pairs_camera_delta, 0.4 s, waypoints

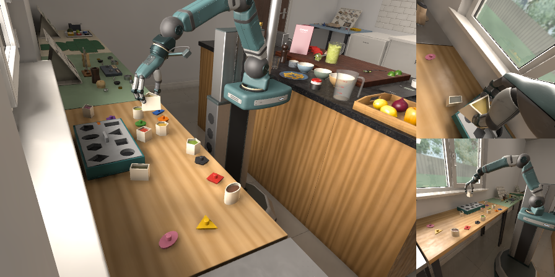R -198 -138 1000, -5 88 48, -69 31 -65, 38, tips 15 18 124, 24 72 125, 6 69 126. Base. Camera 643, 5 -87 -48

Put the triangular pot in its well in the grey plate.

position x=-107 y=+24 z=+112 rotation rx=-0.2 ry=+9.4 rz=+5.7 grip=-15 thumb thumb_x=+0 thumb_y=+16 thumb_z=-3 index index_x=-2 index_y=-9 index_z=-2 middle middle_x=+1 middle_y=-8 middle_z=-2
